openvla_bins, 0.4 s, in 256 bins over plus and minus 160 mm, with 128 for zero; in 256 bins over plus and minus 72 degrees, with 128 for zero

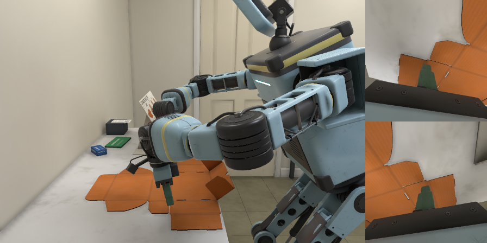R -43 148 1181, 17 96 23, 7 -24 97, 0. L -38 236 811, 20 95 22, -9 -21 97, 0. Base. Camera 1223, -1 -97 -23

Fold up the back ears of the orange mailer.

112 152 145 128 127 141 0 112 156 124 128 123 142 1 128 128 128
